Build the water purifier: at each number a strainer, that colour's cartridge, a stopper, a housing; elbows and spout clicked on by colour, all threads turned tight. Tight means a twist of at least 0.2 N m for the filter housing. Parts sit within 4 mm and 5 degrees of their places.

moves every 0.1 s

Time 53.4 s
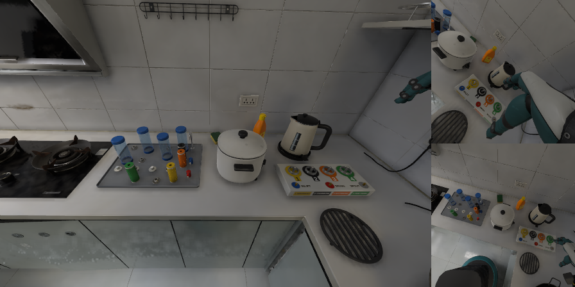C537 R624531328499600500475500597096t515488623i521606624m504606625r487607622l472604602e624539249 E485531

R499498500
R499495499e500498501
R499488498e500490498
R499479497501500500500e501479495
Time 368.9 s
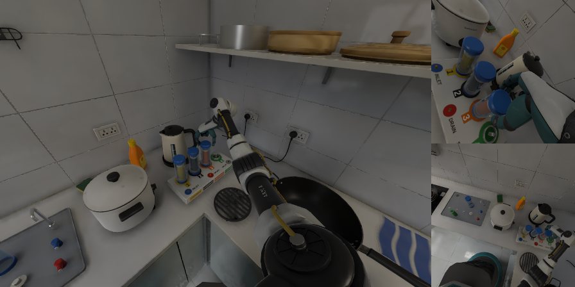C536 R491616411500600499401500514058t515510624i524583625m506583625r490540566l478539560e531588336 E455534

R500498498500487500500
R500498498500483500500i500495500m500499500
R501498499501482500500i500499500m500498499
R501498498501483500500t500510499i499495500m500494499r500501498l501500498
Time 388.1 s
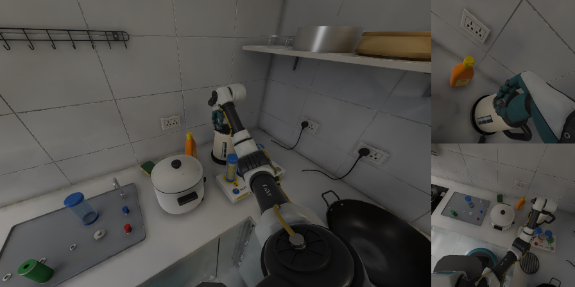C536 R506597425500600500452500588015t513532625i524562626m506562625r490543556l478542550e534586336 E455534

B477475436
B480478443
B483481451
B486484459
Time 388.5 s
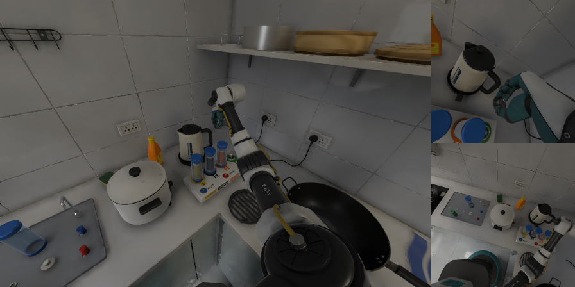C536 R506597425500600500452500588015t513532625i524562626m506562625r490543556l478542550e533586336 E455534

B489487468
B493491478
B496495488
hold
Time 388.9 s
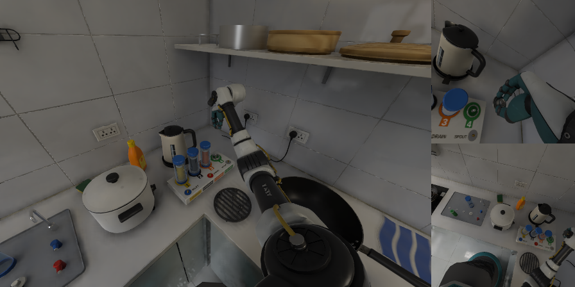C536 R506596425500600500452500588015t513532625i524562626m506562625r490543556l478542550e533586336 E455534

hold
hold
hold
hold
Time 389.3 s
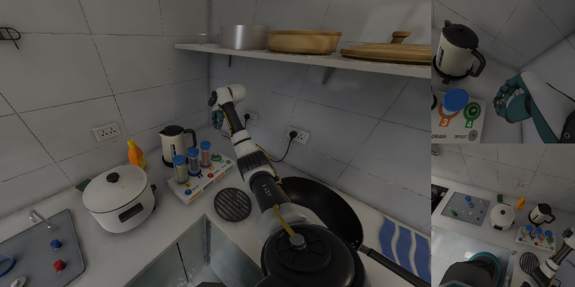C536 R507597425500600500452500588015t513532625i524562626m506562625r490543556l478542550e535586336 E455534

hold
hold
hold
R499510498
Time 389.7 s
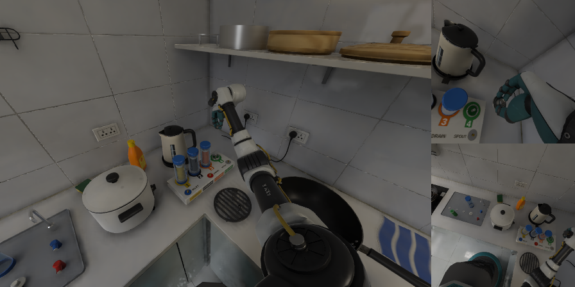C536 R507597425500600500452500588015t513532625i524562626m506562625r490543556l478542550e535586336 E455534

R499523499
R498539499
R498546499
R497552499
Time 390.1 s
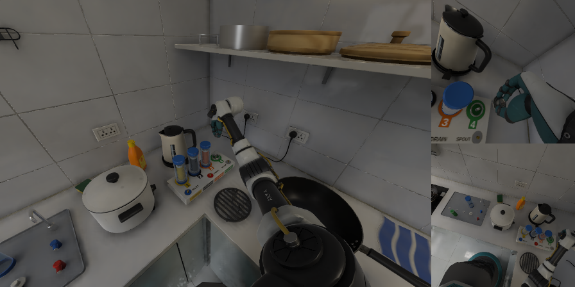C536 R506612426500600500452500588015t513532625i524562626m506562625r490543556l478542550e537592334 E455534

R497553499501499500500
R497554499
R497552499
R498543499
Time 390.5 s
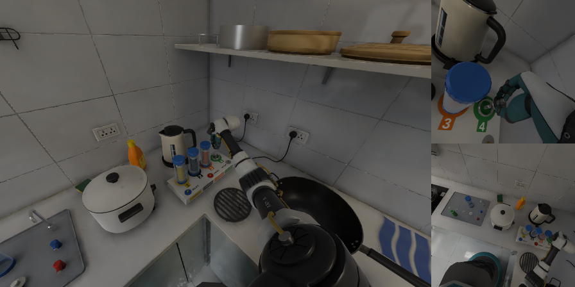C536 R505633426500600500451500587015t513532625i524562626m506562625r490543556l478542550e538599330 E455534

R498530499
R499515499
R500505498500500500500
hold
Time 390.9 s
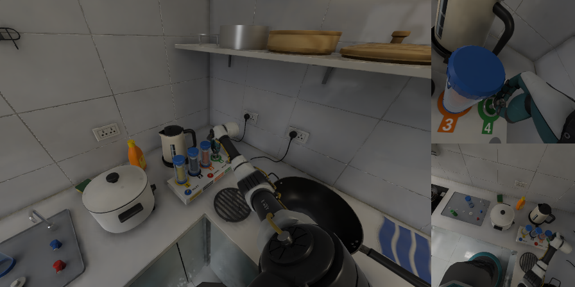C536 R505640426500600500451500587015t513532625i524562626m506562625r490543556l478542550e536602328 E455534

hold
hold
R500501497
R500505496
R500509496
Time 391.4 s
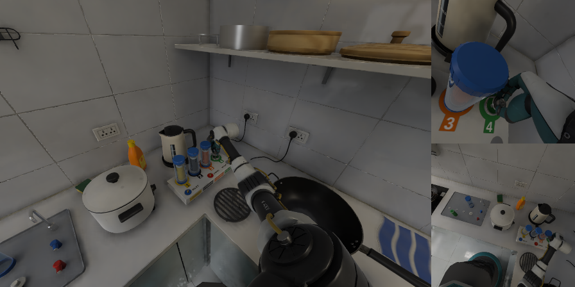C536 R505642426500600500451500587015t513532625i524562626m506562625r490543556l478542550e537602328 E455534

R500510497
R500512498
R500513498t503515495m500495498
R500508499
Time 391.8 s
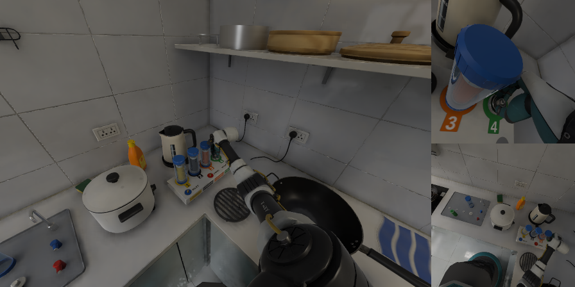C536 R505647425500600500451500587015t513532625i524562626m506561624r490543556l478542550e536603327 E455534

hold
hold
Rt503517495i498492497m500495498
Rt503519494i498491497m500494498
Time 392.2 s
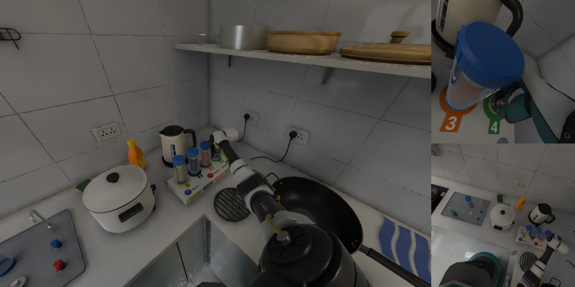C536 R505647426500600500451500587015t513531625i524562626m506561624r490543556l478542550e536604327 E455534

R501499498t503516495i498493497m500496498r500500501l500500501
R501498498t503504498i499501499m500503500r500499504l501498502
R501497498t502491500i500511500m500512501r500497509l501498504
R500496499t502486500i500513500m500514501r500499506l500498505
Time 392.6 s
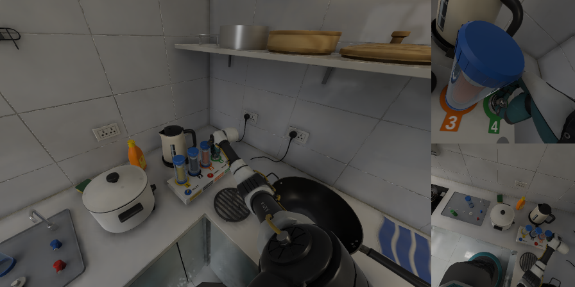C536 R505647425500600500451500587023t515529624i524567626m506568625r490541562l479540553e536604327 E455534

R500489499t500485500i500513500m500512501r500499503l500499504
R500477498t500492500i500506500r500500502
R500462498m500502500l501500502
R500450498r500500502
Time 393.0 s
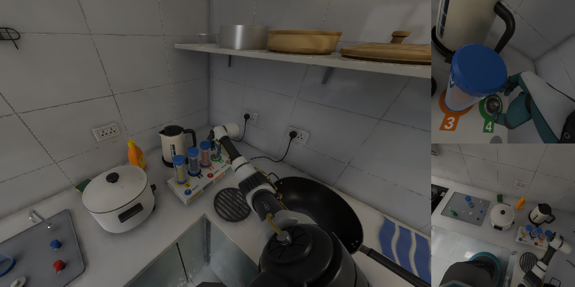C536 R505640425500600500451500587044t515518624i524576626m506576625r490540564l479539557e537602328 E455534

R500442498r500500502l500500502
R500439498l500500502
R500439498
R500439498
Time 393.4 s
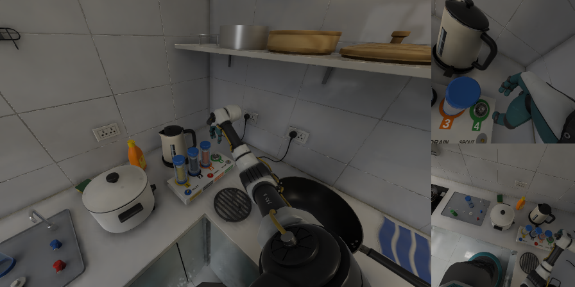C536 R505615426500600500451500587044t515518624i524576626m506576625r490540566l479539559e538596332 E455534

R500444498
R500450498
R500464498
R500481498
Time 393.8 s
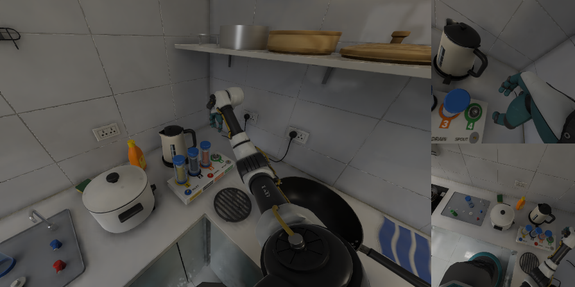C536 R505599425500600500451500587044t515518624i524576626m506576625r490540566l479539559e534588336 E455534

hold
hold
hold
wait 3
R500498497
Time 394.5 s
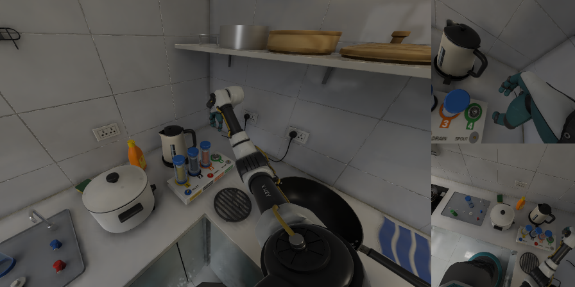C536 R505599425500600500451500587044t515518624i524576626m506576625r490540566l479539559e534587336 E455534

hold
hold
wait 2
B500502505
B500505513
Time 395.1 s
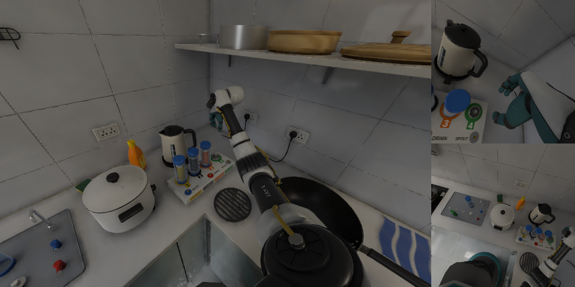C536 R505599425500600500451500587044t515518624i524576626m506576625r490540566l479539559e534587336 E455534

B499509522
B498513532
B498517541
B498521549
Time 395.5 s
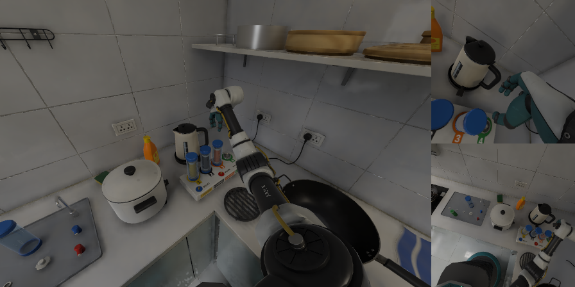C536 R504599425500600500451500587044t515518624i524576626m506576625r490540566l479539559e533587335 E455534

B497524557
B497526564
B496528569
B496530574
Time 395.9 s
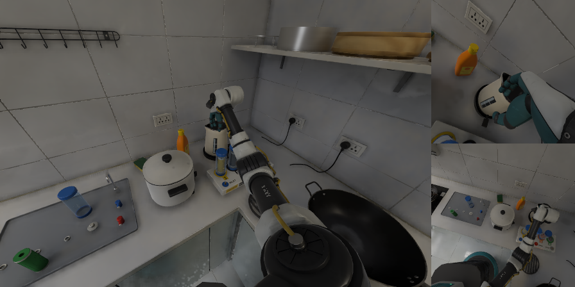C536 R505599425500600500451500587044t515518624i524576626m506576625r490540566l479539559e534587336 E455534

B495532579
B495533581
R500498498 B495534583
B495534584
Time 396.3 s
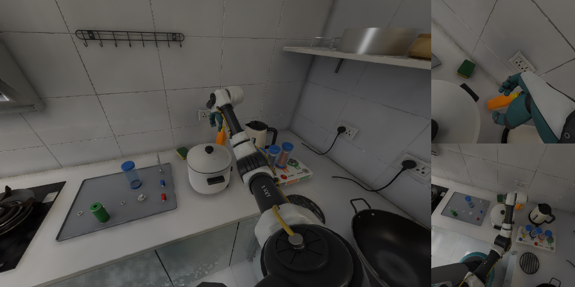C536 R505599425500600500451500587044t515518624i524576626m506576625r490540566l479539559e534587336 E455534

B495534585
B495533583
B495532581
B495531576
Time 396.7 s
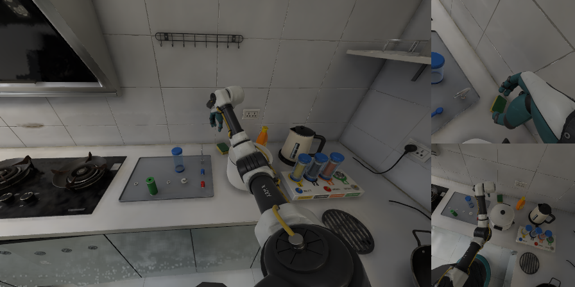C536 R505599425500600500451500587044t515518624i524576626m506576625r490540566l479539559e534587336 E455534

B496529571
B497527566
B497525561
B497522553
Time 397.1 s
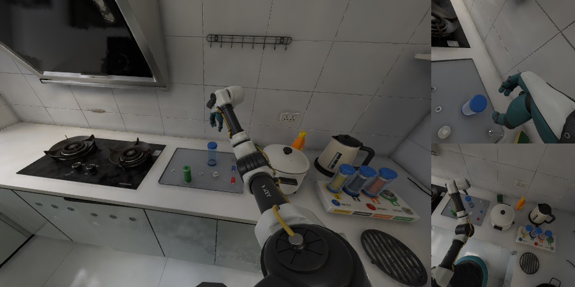C536 R505599425500600500451500587044t515518624i524576626m506576625r490540566l479539559e534587336 E455534

B498518545
B498514536
B499511528
B499507518
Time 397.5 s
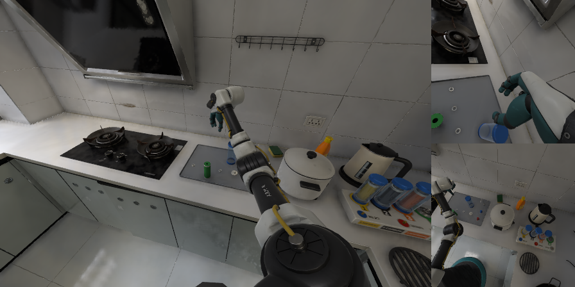C536 R505599425500600500451500587044t515518624i524576626m506576625r490540566l479539559e534587336 E455534

B500504508
hold
hold
hold
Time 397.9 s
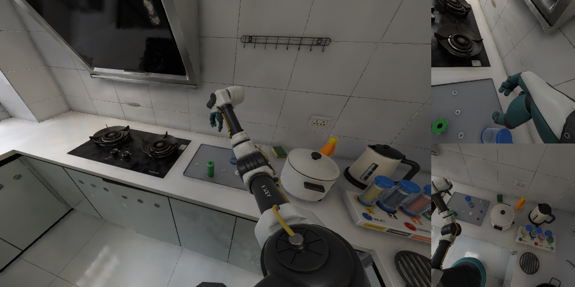C536 R505599425500600500451500587044t515518624i524576626m506576625r490540566l479539559e534587336 E455534

hold
hold
R498507490
R496518483
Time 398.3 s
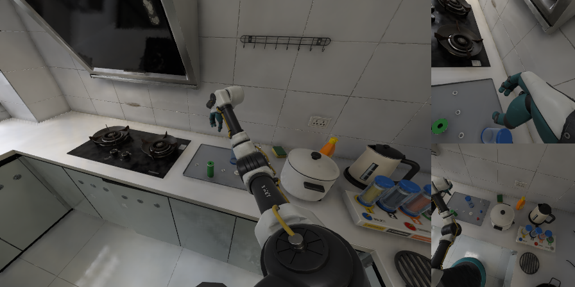C536 R505599425500600500451500587044t515518624i524576626m506576625r490540566l479539559e535588336 E455534

R494531474500501500500
R493537469
R491543464500501500500
R491543464500501500500
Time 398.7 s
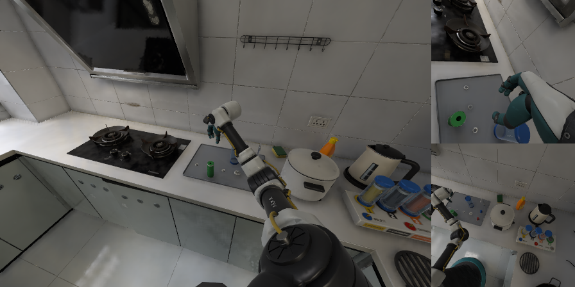C536 R502613414500600500452500588044t515518624i524576626m506576625r490540566l479539559e546600328 E455534

R490543464
R491541466
R492534472
R495525479500501500500
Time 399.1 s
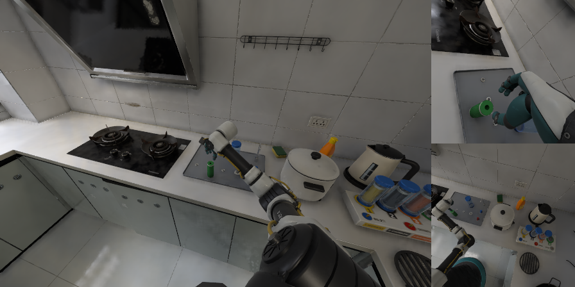C536 R499630402500600500453500588044t515518624i524576626m506576625r490540566l479539559e555608319 E455534

R497513488
hold
hold
hold
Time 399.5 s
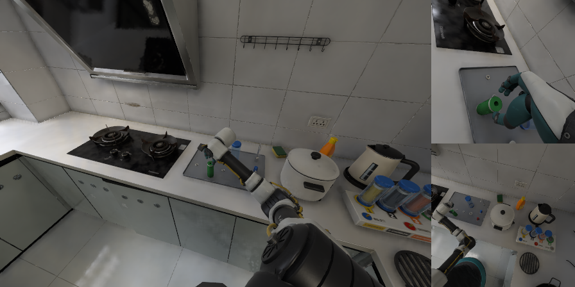C536 R498634399500600500453500588044t515518624i524576626m506576625r490540566l479539559e556611317 E455534

hold
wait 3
R499506499
R499514499
R499521498
